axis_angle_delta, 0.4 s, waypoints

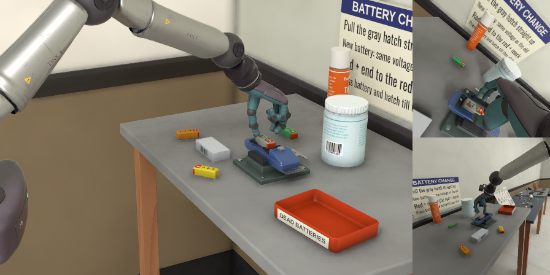R 685 354 1060, 0 0 -100, 96 29 0, 35, tips 15 22 125, 24 71 125, 6 72 125, -10 40 66, -21 39 60. Base. Camera 302 -1090 1633, 15 92 -37, 99 -17 -1

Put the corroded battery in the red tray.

position: 0.0 0.0 -2.3; rotation: 0.64 -0.77 -0.06 0.1; gripper: 2.1; thumb: 0.0 0.9 0.0; index: 0.0 -0.7 0.0; middle: 0.0 -0.8 0.0; ring: 0.0 0.0 0.0; little: 0.0 0.0 0.0
